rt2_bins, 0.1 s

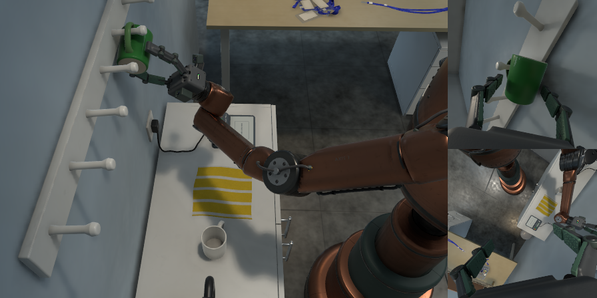R 508 48 1621, 0 0 -100, 0 100 0, 138. L 728 475 1403, 40 60 70, 61 39 -69, 98. Camera 15 833 2076, 44 -39 -81, -68 -73 -2

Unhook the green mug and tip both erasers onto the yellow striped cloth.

0 128 128 128 128 128 128 0 128 128 128 128 128 128 74
